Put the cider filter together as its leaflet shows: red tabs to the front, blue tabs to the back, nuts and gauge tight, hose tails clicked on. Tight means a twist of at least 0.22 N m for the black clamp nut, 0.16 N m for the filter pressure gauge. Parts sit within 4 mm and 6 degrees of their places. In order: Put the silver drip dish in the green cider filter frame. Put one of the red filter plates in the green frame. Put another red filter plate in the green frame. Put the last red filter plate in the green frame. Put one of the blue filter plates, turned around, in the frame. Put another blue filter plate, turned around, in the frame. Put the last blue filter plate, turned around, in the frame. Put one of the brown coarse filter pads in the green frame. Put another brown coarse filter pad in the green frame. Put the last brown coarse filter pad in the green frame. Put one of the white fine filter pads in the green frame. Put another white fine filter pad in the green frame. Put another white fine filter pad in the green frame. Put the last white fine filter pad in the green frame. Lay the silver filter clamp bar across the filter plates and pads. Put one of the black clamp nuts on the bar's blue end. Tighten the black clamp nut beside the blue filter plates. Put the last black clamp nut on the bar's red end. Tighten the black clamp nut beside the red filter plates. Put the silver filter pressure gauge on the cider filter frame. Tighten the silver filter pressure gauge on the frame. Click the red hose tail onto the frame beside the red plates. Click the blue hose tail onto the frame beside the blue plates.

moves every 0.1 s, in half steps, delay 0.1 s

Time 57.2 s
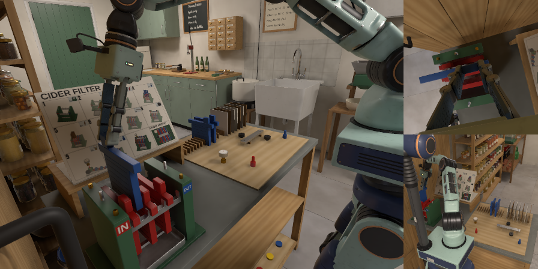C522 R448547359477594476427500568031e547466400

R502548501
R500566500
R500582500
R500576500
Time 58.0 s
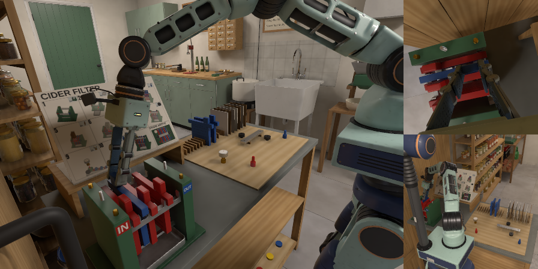C522 R448572359477594476427500569031e542474401

hold
hold
R502502501500500500517
hold
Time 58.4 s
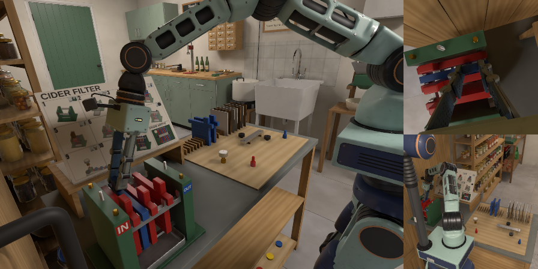C522 R448573359477594476427500568031e542474401

R500502500
R498500499
hold
hold
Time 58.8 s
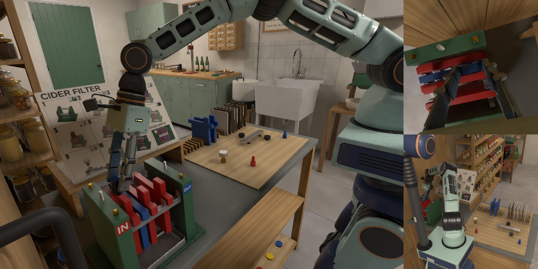C522 R448573359477594476427500568048e542474401

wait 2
R500480500
R501458503500502500500
R507442519500512500500
R514442540501526498500
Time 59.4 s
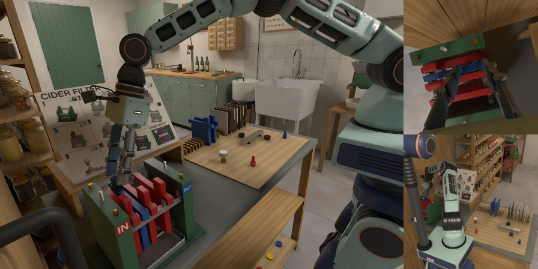C522 R449566361476594477430500571048e545470401

R526454576499548497500
R538474604499566496500
R543484621499574496500
R542490625499574496500
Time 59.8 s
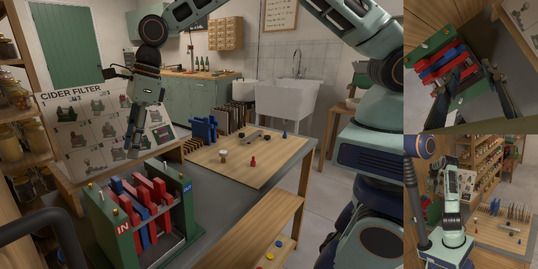C522 R456559382470595489468501595048e556456402

R543494623499572496500
R544496625499574496500
R544496619499574497500
R543498621499574496500
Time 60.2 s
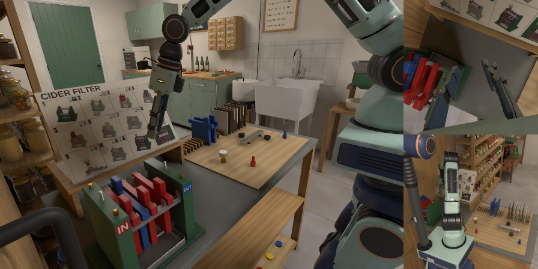C522 R466558409470595504524503597048e564448401

R545498621499572496500
R543498623499572496500
R545498623499574496500
R545500623499576496500
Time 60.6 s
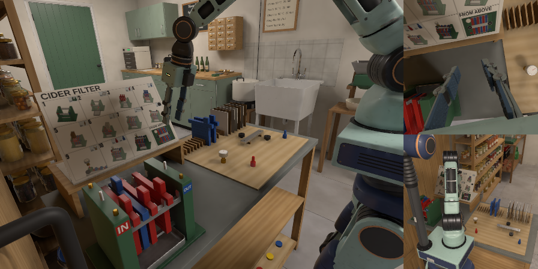C522 R476557436479596518572503570048e565448402

R545498621499574497500
R547498624499574497500
R547500622499574496500
R544502619499572496500
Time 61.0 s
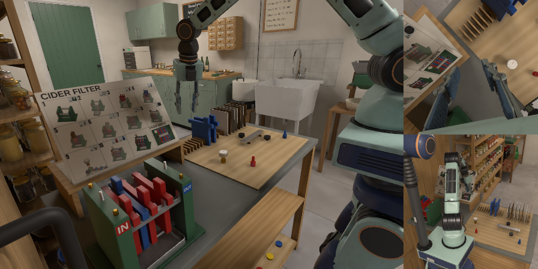C522 R486557462494597524598501520048e560453407

R542508612501570498500
R542512612501570498500
R538518604499566497500
R536526598498562499500
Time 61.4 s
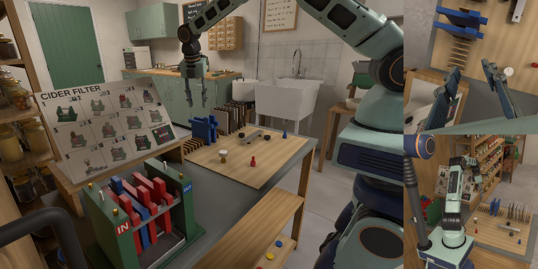C522 R495559486508597522595499468048e554464417

R535538589500558500500
R529548574502552501500
R516556547502534501500
R506560521500514500500
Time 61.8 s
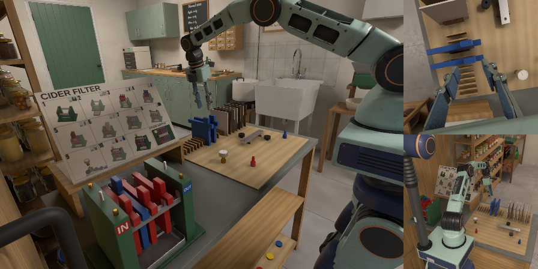C522 R501569502516597517577498436048e550480429

R503556505
R500552500502500501500
R500548500
R498540499
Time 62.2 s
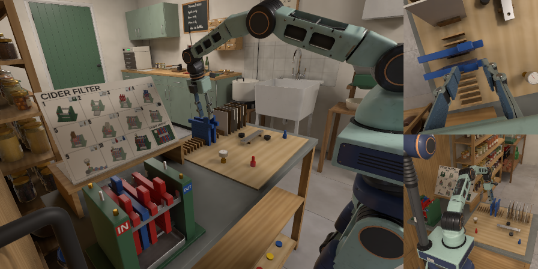C522 R501580502517597517576499435048e548485430

R500524500
hold
hold
hold
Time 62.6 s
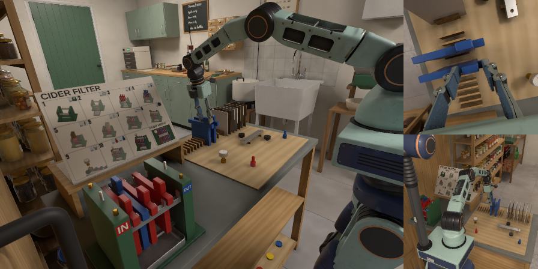C522 R501584502516597517576499435048e547487431

hold
R500500500500500500460
R500500500500500500460
R500500500500500500460
R500500500500500500460
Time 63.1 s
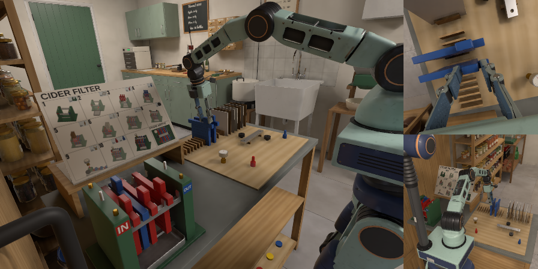C522 R501584502516597517576499435032e548487431

R500500500500500500468
hold
hold
hold
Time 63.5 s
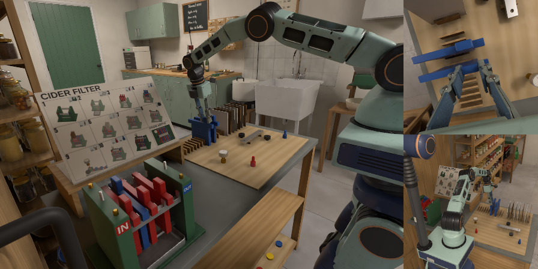C522 R501584502516597517576499435031e547487431

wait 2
R500478500
R501454498500498500500
R504432489500492500500
R508424473500482500500
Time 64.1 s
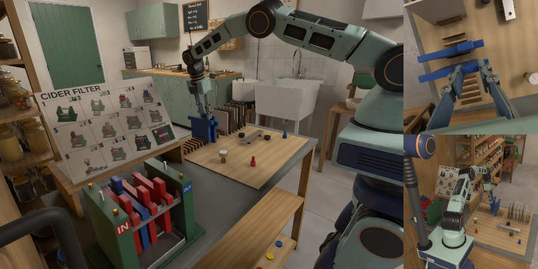C522 R502575502517597518577498436031e549481429

R515416440499456502500e544384449
R527414410500436500500
R524418392500426500500
R511422386499424497500
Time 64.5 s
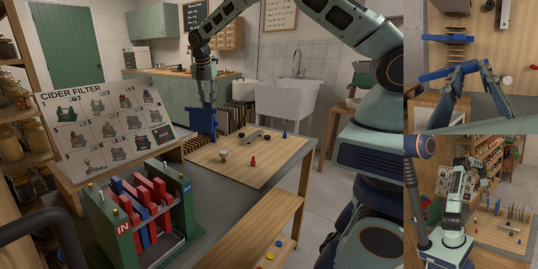C522 R506557484506597523597500474031e562454415

R498430386499424497500
R487434383499422497500
R475440381499424497500
R461446378498422499500
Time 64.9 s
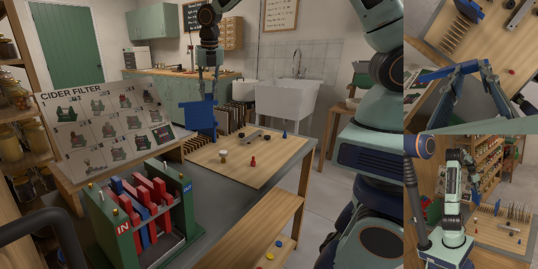C522 R503543459493597523595499532031e578439403

R450454381498424499500
R443458383498426499500
R437460381498426499500
R438462384498430499500
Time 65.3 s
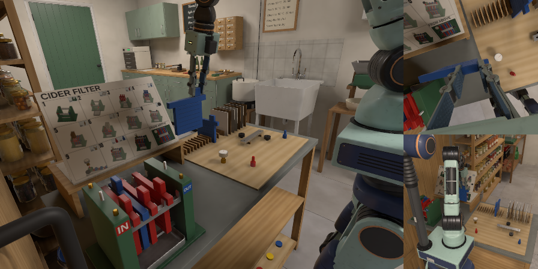C522 R492534433483597515562499579031e583436398

R438462384497430501500
R439464382497428501500
R440466384497428501500
R440468386497428501500
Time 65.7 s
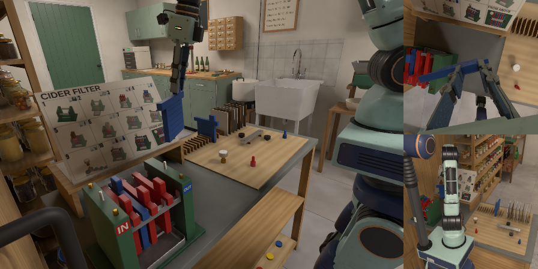C522 R479526407478598503512500599031e579438397

R440472386499428502500
R440480391499430502500
R440490393497432501500
R442504400497434501500
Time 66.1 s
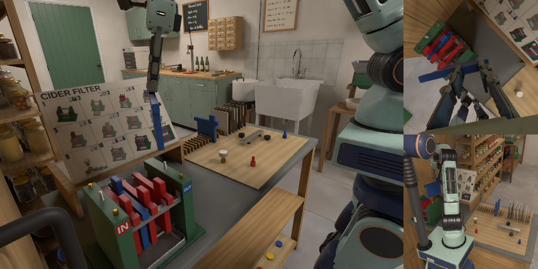C522 R466521383481598491460500591031e566445396

R446522412497440503500
R453536424497446503500
R468548454497466501500
R485548481499486502500
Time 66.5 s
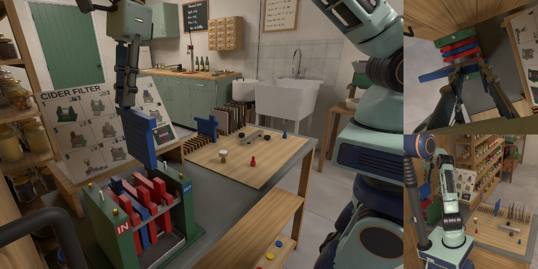C522 R456529367486597483428501570031e553458394

R497528497
hold
hold
hold
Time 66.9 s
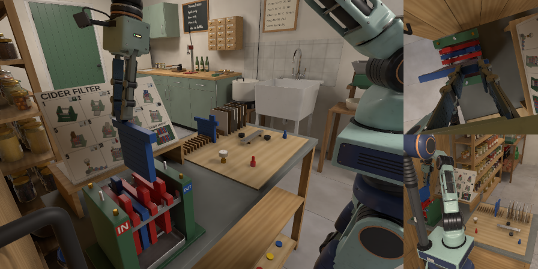C522 R455532367484597483427500569031e553458394

R502522501498500499500
R504544499
R502556501
R500554500
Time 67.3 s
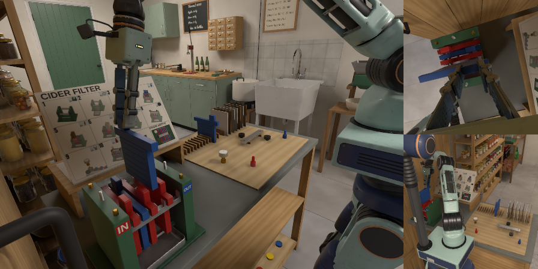C522 R455540367484597482427501569031e552459395

R500552500
R500544500
R502542501
R502550501
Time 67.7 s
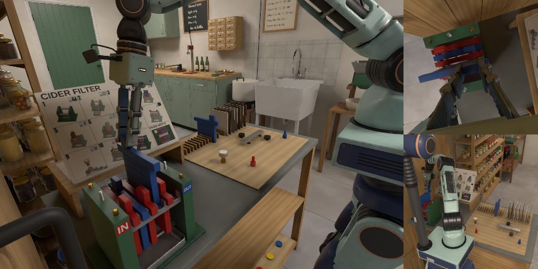C522 R456551367484597482427501569031e550461396

R500568500
R498578499
R501572498
R500552500
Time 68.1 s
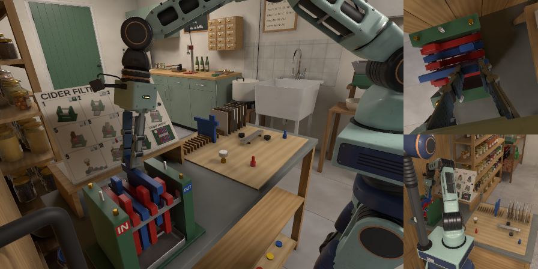C522 R455567367485597482427501569031e546466397

R502538501
R502528501
R502516501
R500504500
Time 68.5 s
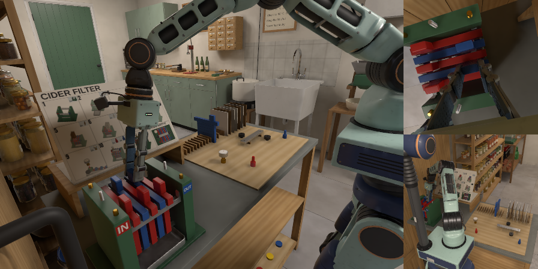C522 R456573367484597482427501569031e545469397

hold
hold
R500502500500500500517
hold
hold
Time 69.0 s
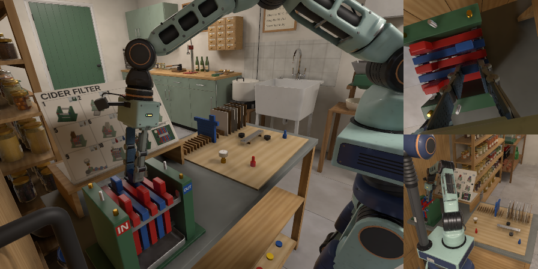C522 R456574367484597483427500569038e545469397

hold
hold
hold
R500478500
R501456503500502500500
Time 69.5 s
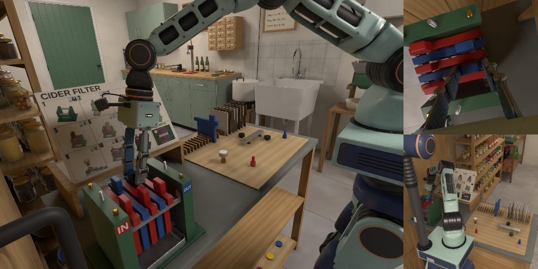C522 R456573367484597482427501569048e545468397

R507442519500512500500
R516444543501526498500
R528456578499548496500
R539472609497568495500
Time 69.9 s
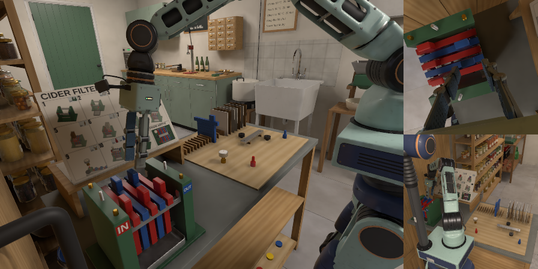C522 R458561373482597485438501578048e552459398

R544484625499574496500
R545490623499574496500
R545496621497574495500
R546498626497574495500
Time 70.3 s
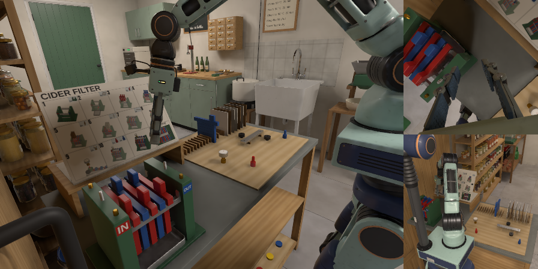C522 R467558399479598494489503599048e562450401

R544498625499572496500
R544496625499574496500
R545498621499574496500
R545498623499572496500
